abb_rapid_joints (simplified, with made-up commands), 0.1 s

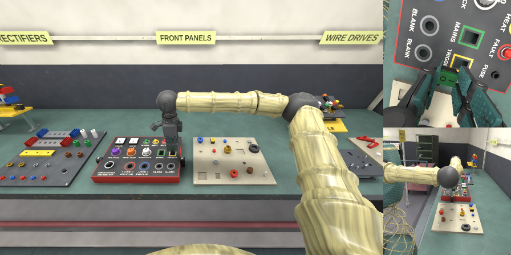R joints 94 36 90 114 -85 -91 0, 638 -35 933, -1 0 -100, 98 -21 -1, 27. Torso joints 572. Base. Head -12 38. Camera 123 -18 1435, 77 -16 -61, -21 -98 0
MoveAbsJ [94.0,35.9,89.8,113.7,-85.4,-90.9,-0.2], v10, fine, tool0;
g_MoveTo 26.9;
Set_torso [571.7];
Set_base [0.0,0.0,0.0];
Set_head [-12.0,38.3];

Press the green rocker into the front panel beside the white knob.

MoveAbsJ [93.7,31.0,89.8,108.4,-86.1,-90.5,-0.5], v300, fine, tool0;
g_MoveTo 0.5;
Set_torso [572.9];
Set_base [0.0,-0.2,0.0];
Set_head [-11.9,38.3];
